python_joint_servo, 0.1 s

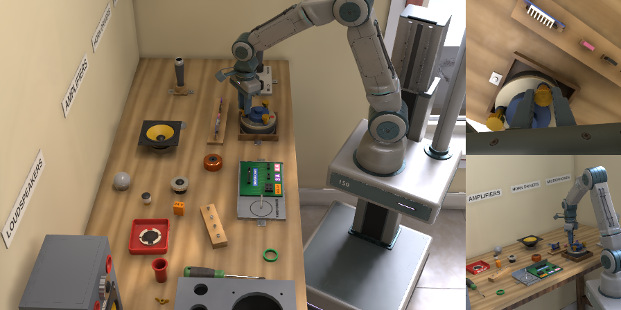R joints 71 18 -8 111 3 51 127, 155 -439 85, 0 0 -100, -47 -89 0, 23. Torso joints 395. Base. Camera 1470 294 1153, -66 -39 -64, -51 86 0
arm.servo_j([1.246, 0.307, -0.133, 1.937, 0.051, 0.896, 2.221])
arm.gripper.move(0.023)
torso.move(0.395)
base.move(0.000, 0.000, 0.000)

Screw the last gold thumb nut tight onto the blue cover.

arm.servo_j([1.245, 0.302, -0.135, 1.942, 0.055, 0.888, 2.234])
arm.gripper.move(0.035)
